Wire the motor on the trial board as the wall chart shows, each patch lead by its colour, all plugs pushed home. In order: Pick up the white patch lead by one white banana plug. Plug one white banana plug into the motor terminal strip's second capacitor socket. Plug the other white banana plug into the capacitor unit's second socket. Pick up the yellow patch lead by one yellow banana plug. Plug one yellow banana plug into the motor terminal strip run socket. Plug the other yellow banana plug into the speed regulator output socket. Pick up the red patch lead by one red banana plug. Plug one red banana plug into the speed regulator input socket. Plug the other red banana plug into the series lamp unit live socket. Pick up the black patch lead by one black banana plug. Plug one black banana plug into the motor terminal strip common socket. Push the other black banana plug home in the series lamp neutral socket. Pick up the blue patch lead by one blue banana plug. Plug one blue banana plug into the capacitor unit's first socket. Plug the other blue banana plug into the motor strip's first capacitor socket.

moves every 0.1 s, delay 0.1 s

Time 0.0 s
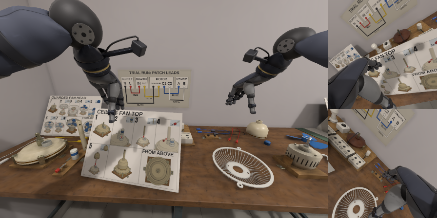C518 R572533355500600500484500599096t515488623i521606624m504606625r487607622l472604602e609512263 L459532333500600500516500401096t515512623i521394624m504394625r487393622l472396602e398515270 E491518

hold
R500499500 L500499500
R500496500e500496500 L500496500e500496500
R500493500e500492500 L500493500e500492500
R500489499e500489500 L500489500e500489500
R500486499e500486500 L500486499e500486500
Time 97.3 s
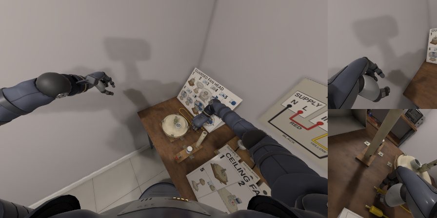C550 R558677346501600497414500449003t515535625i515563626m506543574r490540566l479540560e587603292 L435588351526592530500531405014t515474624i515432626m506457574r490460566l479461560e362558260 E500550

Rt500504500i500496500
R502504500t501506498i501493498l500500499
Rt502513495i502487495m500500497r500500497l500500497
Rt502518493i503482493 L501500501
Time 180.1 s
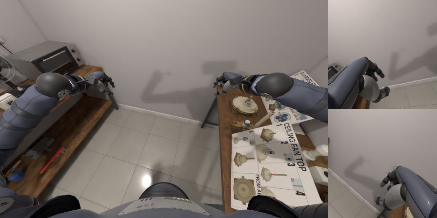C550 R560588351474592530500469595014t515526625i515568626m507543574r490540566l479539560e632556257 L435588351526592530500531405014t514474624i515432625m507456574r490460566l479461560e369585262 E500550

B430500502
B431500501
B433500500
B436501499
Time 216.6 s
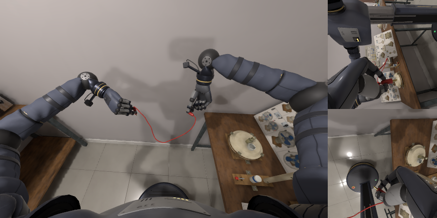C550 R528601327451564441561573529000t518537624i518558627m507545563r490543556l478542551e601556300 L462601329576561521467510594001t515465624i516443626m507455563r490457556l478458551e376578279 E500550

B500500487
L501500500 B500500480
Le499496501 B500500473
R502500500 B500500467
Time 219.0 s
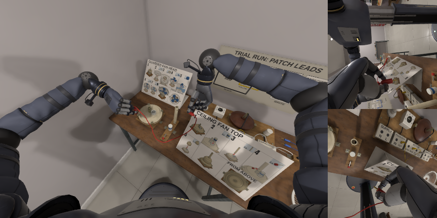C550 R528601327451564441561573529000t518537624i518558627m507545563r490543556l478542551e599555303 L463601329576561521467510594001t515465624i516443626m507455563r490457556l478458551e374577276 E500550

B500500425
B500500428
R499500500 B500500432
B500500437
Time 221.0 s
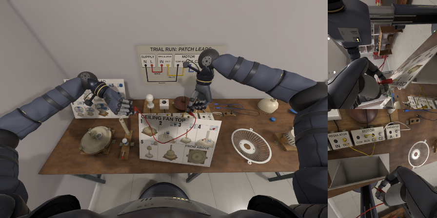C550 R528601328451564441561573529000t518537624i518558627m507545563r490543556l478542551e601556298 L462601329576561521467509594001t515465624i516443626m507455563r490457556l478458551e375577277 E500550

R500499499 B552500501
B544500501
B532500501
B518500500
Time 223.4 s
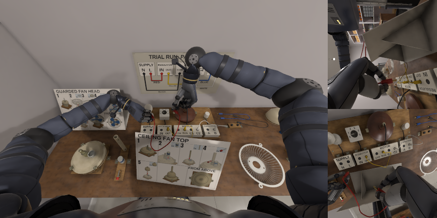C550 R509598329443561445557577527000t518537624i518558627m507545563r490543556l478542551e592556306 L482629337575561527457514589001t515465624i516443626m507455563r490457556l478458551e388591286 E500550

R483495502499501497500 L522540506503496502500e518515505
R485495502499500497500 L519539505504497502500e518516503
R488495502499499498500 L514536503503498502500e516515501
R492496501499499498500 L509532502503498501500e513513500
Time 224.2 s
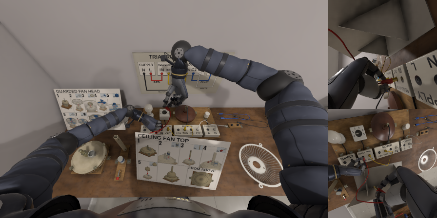C550 R501595331447563443562575525000t518537624i518558627m507545563r490543556l478542551e580553311 L493656340571561535451508587001t515465624i516443626m507455563r490457556l478458551e402603288 E500550

hold
hold
hold
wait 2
L501505501
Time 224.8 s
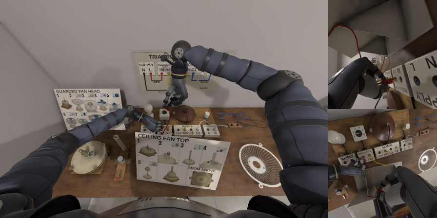C550 R501595331447563443561575525000t518537624i518558627m507545563r490543556l478542551e580553311 L493656340570562535450507586001t515465624i516443626m507455563r490457556l478458551e402603288 E500550

L501510501
L501509500
L500506501
L500505500
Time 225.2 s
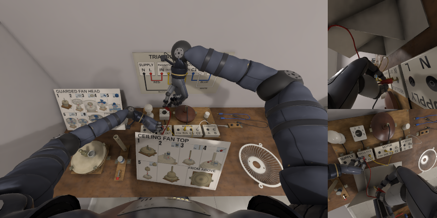C550 R501595331447563443561575525000t518537624i518558627m507545563r490543556l478542551e580553311 L493659341570562535450507586001t515465624i516443626m507455563r490457556l478458551e403604288 E500550

L500505500
hold
hold
L498501500t504484495
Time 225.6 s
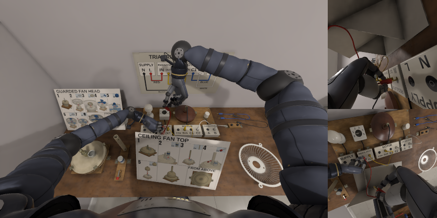C550 R501595331447563444561575525000t518537624i518558627m507545563r490543556l478542551e580553312 L493659341570562535450507586001t513464624i516442626m507455563r490457556l478458551e404605289 E500550

L498498500
L499497501
L500496500
hold
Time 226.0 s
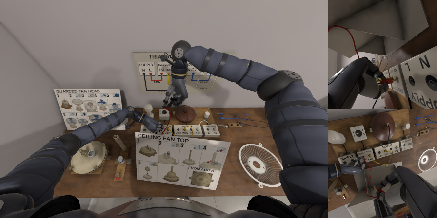C550 R501595331447563443561575525000t518537624i518558627m507545563r490543556l478542551e580553311 L493659341570562535450507586001t515465624i516442626m507455563r490457556l478458551e403604288 E500550

hold
hold
hold
hold
L501501501499501502500
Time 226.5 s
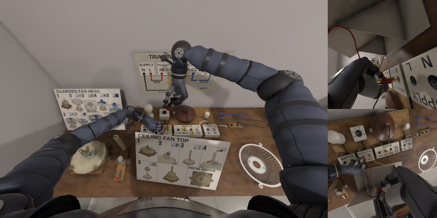C550 R501595331447563443561575525000t518537624i518558627m507545563r490543556l478542551e580553311 L493658341570562535450507586001t515465624i516442626m507455563r490457556l478458551e403604288 E500550

L501502502498501504500
L500503501498500503500
L500505500
L500505499
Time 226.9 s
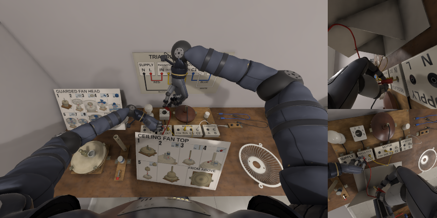C550 R501595331447563443561575525000t518537624i518558627m507545563r490543556l478542551e580553311 L493659341568565534450507587001t515465624i516442626m507455563r490457556l478458551e404603290 E500550

L499505499
hold
hold
hold
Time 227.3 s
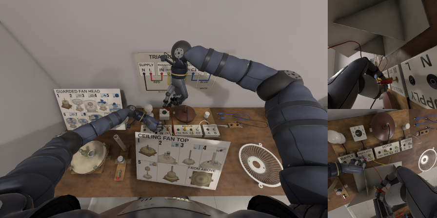C550 R501595331447563444561575525000t518537624i518558627m507545563r490543556l478542551e580553312 L493659341568565534450507586001t514464624i516442626m507455563r490457556l478458551e404604290 E500550

L499501500
L499499500
L499497500
L499496500
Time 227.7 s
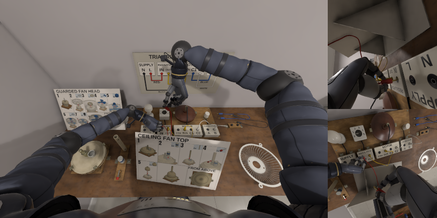C550 R501595331447563443561575525000t518537624i518558627m507545563r490543556l478542551e580553311 L493659341568565534450507586001t514465624i516442626m507455563r490457556l478458551e404603290 E500550

hold
hold
hold
hold
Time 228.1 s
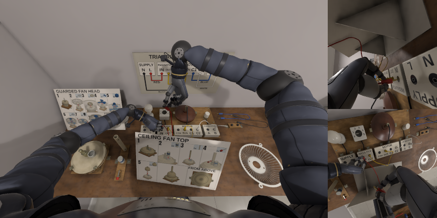C550 R501595331447563443561575525000t518537624i518558627m507545563r490543556l478542551e580553311 L493658341568565534450507586001t515465624i516442626m507455563r490457556l478458551e404603290 E500550

L500502498503500496500
L500505496505499492500
L499506497504499494500
L500504499502500497500e500502499
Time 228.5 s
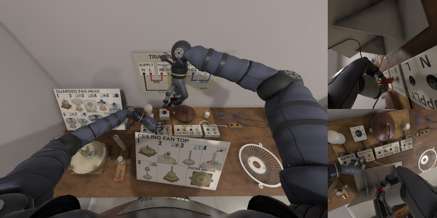C550 R501595331447563443561575525000t518537624i518558627m507545563r490543556l478542551e580553311 L493659340571560536450507586001t515465624i516442626m507455563r490457556l478458551e403605287 E500550

L500505500
L500505501
hold
hold
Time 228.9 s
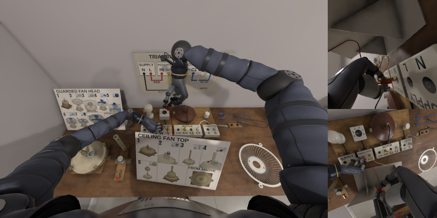C550 R501595331447563444561575525000t518537624i518558627m507545563r490543556l478542551e580553312 L493659341573557537450507587001t514464624i516442626m507455563r490457556l478458551e403606287 E500550

hold
L500501500t505484495
L500499500
L500497501
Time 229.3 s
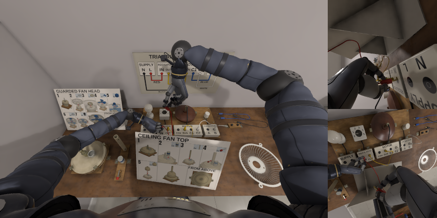C550 R501595331447563444561575525000t518537624i518558627m507545563r490543556l478542551e580553312 L493659340573557537450507587001t514465624i516442626m507455563r490457556l478458551e403606287 E500550

L500496501
hold
hold
hold
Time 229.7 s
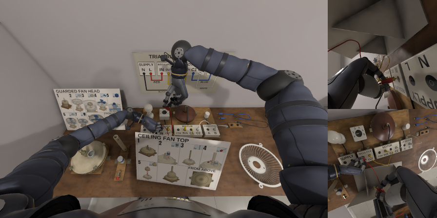C550 R501595331447563443561575525000t518537624i518558627m507545563r490543556l478542551e580553311 L493658340573558537450507587001t517465624i516442626m507455563r490457556l478458551e402605287 E500550

Lt500484494
L500500500499500501500
L499500503496500506500
L498500506494501509500
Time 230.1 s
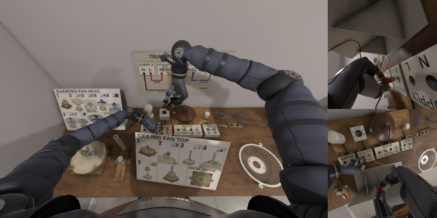C550 R501595331447563443561575525000t518537624i518558627m507545563r490543556l478542551e580553311 L493658340572558537450507586001t517465624i516442626m507455563r490457556l478458551e402605287 E500550

L499502505496501507500
L500505501
L501504499
L500503498
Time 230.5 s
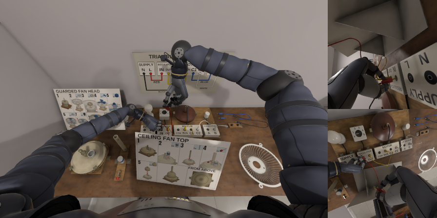C550 R501595331447563443561575525000t518537624i518558627m507545563r490543556l478542551e580553311 L492659342567567533451507587001t517464624i516442626m507455563r490457556l478458551e404602291 E500550

L500502498
hold
hold
hold
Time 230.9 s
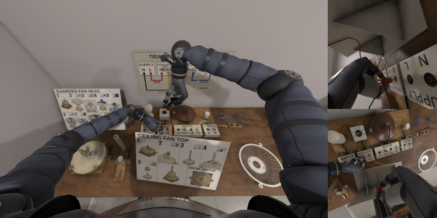C550 R501595331447563443561575525000t518537624i518558627m507545563r490543556l478542551e580553312 L493660342567567533450507587001t516464624i516442626m507455563r490457556l478458551e405603291 E500550

Lt501482493i504521491
L499505500t502471487i506531484l500500501
L498508501t504464481i508538477
L498509501t505464481i509539476
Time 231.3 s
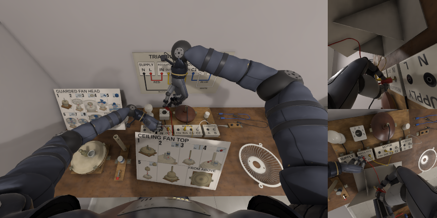C550 R501595331447563443561575525000t518537624i518558627m507545563r490543556l478542551e580553312 L493660342567566533450507587000t515464624i516442626m507455563r490457556l478458551e405603291 E500550

L498509502l501500500
L499507503499500500500
L500508503
L499508502499499500500
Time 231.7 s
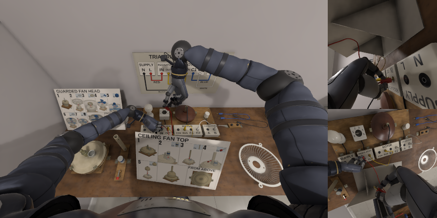C550 R501595331447563444561575525000t518537624i518558627m507545563r490543556l478542551e580553312 L492662342568566532451508587000t514462623i516441626m507455563r490457556l478458551e406604291 E500550

L498507501
L497508500499500501500
L496508500498500501500
L496507502
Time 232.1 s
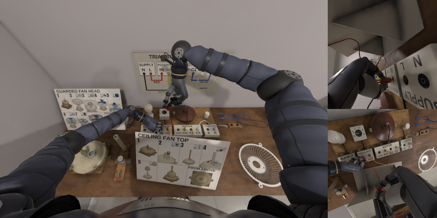C550 R501595331447563444561575525000t518537624i518558627m507545563r490543556l478542551e580553312 L492662342568566532451509586000t514461623i516441626m507455563r490457556l478458551e406604291 E500550

L497507504499500500500t506467483i509541475
L498507504499500500500
L500508504499499500500
L501508503499499500500t505470484
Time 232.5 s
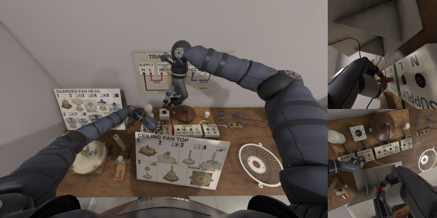C550 R501595331447563444561575525000t518537624i518558627m507545563r490543556l478542551e580553312 L491662343569566530451512586000t514460622i515439626m507455563r490457556l478458551e407605291 E500550

L502508501
L502508500499500501500
L502507498t506471485i510544474
L501508498499500501500i510544473
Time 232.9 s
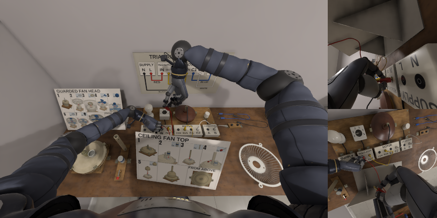C550 R501595331447563444562575525000t518537624i518558627m507545563r490543556l478542551e581553312 L492662343570566529451513586000t513459622i515439626m507455563r490457556l478458551e408605291 E500550

L499508498
L498508499
L497508500
L498508501
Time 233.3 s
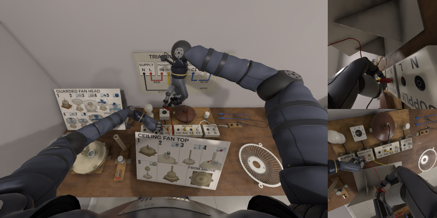C550 R501595331447563444561575525000t518537624i518558627m507545563r490543556l478542551e580553312 L492662342570566529451514586000t513459622i515439626m507455563r490457556l478458551e408605291 E500550

L499508502
L500507502
hold
hold
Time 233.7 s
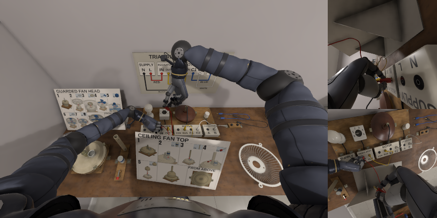C550 R501595331447563444561575525000t518537624i518558627m507545563r490543556l478542551e580553312 L492663342570566529451514586000t514459622i515439626m507455563r490457556l478458551e408605291 E500550

hold
L500500500500500500500
hold
L500501501
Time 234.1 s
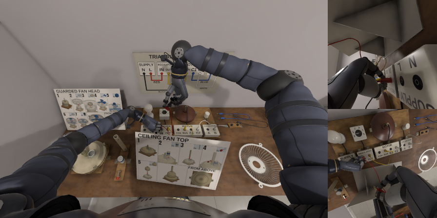C550 R501595331447563444561575525000t518537624i518558627m507545563r490543556l478542551e580553312 L492663342570566529451514586000t514460623i515439626m507455563r490457556l478458551e408605291 E500550

hold
L500500500
hold
hold
hold
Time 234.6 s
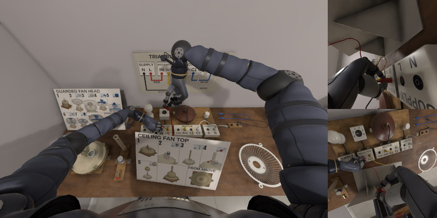C550 R501595331447563443561575525000t518537624i518558627m507545563r490543556l478542551e580553311 L492663342570566529451514586000t515460623i515440626m507455563r490457556l478458551e408605290 E500550

hold
Lt503483493i505527488
Lt500498499i500503499
Lt500501500i500498500
Lt500502500i500497500
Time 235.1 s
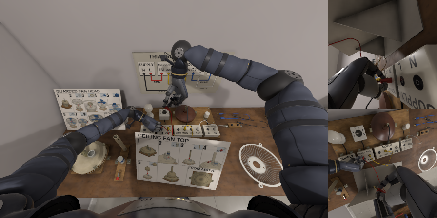C550 R501595331447563443561575525000t518537624i518558627m507545563r490543556l478542551e580553311 L492663342570566529451514586000t515461623i515438626m507455563r490457556l478458551e408605290 E500550

Lt500503500i500497500
Lt500508500i499495499m500500502r500501502l500501501
Lt500510501i499495499m500502504l500502503
Li500497499m500503505r500502506l501503504
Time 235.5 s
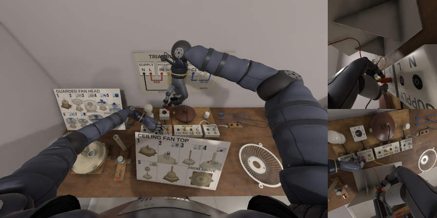C550 R501595331447563443561575525000t518537624i518558627m507545563r490543556l478542551e580553311 L492663342569566529451514586007t514467623i515434626m507455564r490458557l478459552e408605290 E500550

Lm499500505r500501504l501501505
Li500501500m499500504
L497498499m500500503r500500502l500500503
L490493497502500502500m500500502r500500502
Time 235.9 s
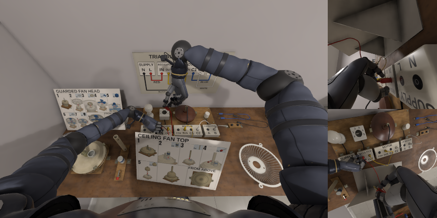C550 R501595331447563443561575525000t518537624i518558627m507545563r490543556l478542551e580553311 L492663342570566529451514586014t514473624i515432625m506457570r490459562l479460557e408605290 E500550

L484484495504501503500t501501501m500500502r500500502l500500502
L481473495507502503500m500500502r500500502
L481462496509502503500m500500502r500500502
L482454497510502503500m500500502e468475494
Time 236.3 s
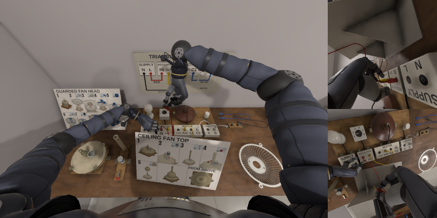C550 R501595331447563443561575525000t518537624i518558627m507545563r490543556l478542551e580553311 L485654340567566533452505588014t515474625i515432625m506457572r490459565l478461559e399602288 E500550

L485450497511502503500m500499502r500501501e471472495
L488449497511502503500e475472495
L490448497512502504500
L492448496512502505500
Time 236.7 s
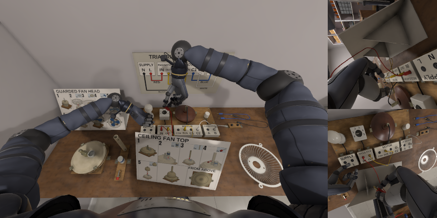C550 R501595331447563443561575525000t518537624i518558627m507545563r490543556l478542551e580553311 L478632339565563543454487588015t515474625i515432625m506457574r490460566l478461559e386590285 E500550

L495448495512502505500
L497448495512502505500
L498448494512502505500e491473502
L500447493512502506500e493472504
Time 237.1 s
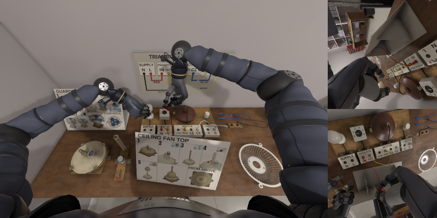C550 R501595331447563443561575525000t518537624i518558627m507545563r490543556l478542551e580553311 L476609338561559553459467585015t515474625i515432625m506457574r490460566l478461559e380579284 E500550

L503448491511501506500e497473506
L505448490512501507500
L507448489512501508500
L510449487512501509500
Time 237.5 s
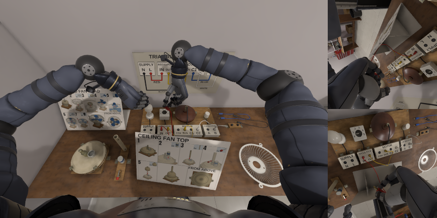C550 R501595331447563443561575525000t518537624i518558627m507545563r490543556l478542551e580553311 L477585334556555562465448578015t515474625i515432625m506457574r490460566l478461559e378567287 E500550

L512450485512501511500
L515451484512501512500e522460522
L520454481512501514500e529454524
L525459477512501518500e541447526
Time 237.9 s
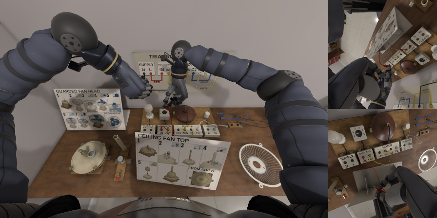C550 R501595331447563443561575525000t518537624i518558627m507545563r490543556l478542551e580553311 L482563328548551571476430567015t515474625i515432625m506457574r490460566l478461559e385552295 E500550

L529469475510501522500
L530484476508501524500
L529502478505502526500
L526521483501502526500e561472512
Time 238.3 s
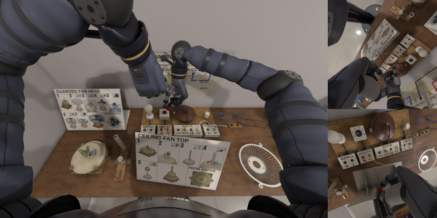C550 R501595331447563443561575525000t518537624i518559627m507545563r490543556l478542551e580553311 L494553317532554578504417556015t515474625i515432625m506457574r490460566l478461559e406530305 E500550

L521536489498503525500e553476505
L514546495496504523500e544478499
L508549500495503520500e537492502
L504547505495503516500e530510507
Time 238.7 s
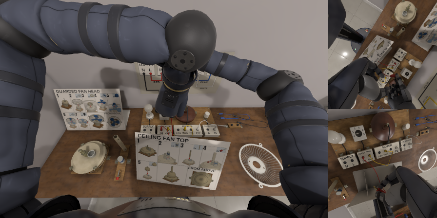C550 R501595331447563443561575525000t518537624i518558627m507545563r490543556l478542551e580553311 L501570313513565575536426557015t515474625i515432625m506457574r490460566l478461559e430518308 E500550

L502542508496503512500e523517509
L500534510498503509500
L500525511499502506500
L500517511
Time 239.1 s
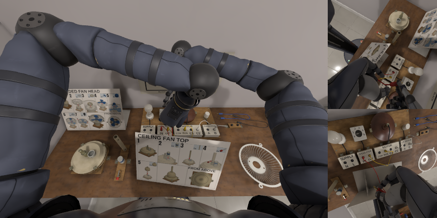C550 R501595331447563443561575525000t518537624i518558627m507545563r490543556l478542551e580553311 L502587317504569572551437558015t515474625i515432625m506457574r490460566l478461559e441523310 E500550

L501513512
L500513513
L500513513
L500510511
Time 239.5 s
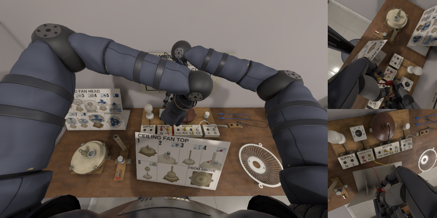C550 R501595331447563443561575525000t518537624i518558627m507545563r490543556l478542551e580553311 L502594323504570572552438558015t515474625i515432625m506457574r490460566l478461559e442528313 E500550

L501507508
L500503503
hold
hold
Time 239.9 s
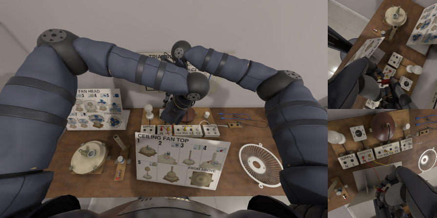C550 R501595331447563443561575525000t518537624i518558627m507545563r490543556l478542551e580553311 L502596325504570572552437558015t515474625i515432625m506457574r490460566l478461559e442530313 E500550

hold
L498496501497505496500
L497494502495510493500t500494500i500504500
L496496501496507495500i500505500
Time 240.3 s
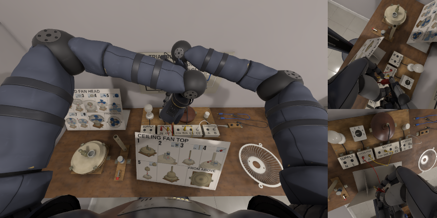C550 R501595331447563443561575525000t518537624i518558627m507545563r490543556l478542551e580553311 L502595326510572569552437557014t515474625i515432625m506457574r490460566l478461559e439530313 E500550

Lt500494500i501505500
Lt500494500i501506500
Lt500494500i501505500
Lt500494500i500505500
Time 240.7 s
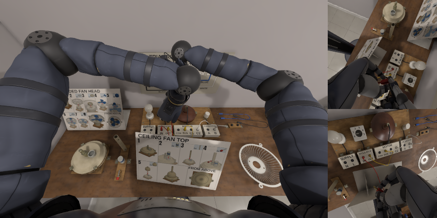C550 R501595331447563443561575525000t518537624i518559627m507545563r490543556l478542551e580553311 L501595326515573567553437557003t515466625i516439626m506456574r490460566l478461559e435531313 E500550

Lt500498499i500502499
Lt501492497i501508497m500500499r500500499l501500499
Lt501485494i502514494m500500497r500500497l501500497
Lt502482493i503517494
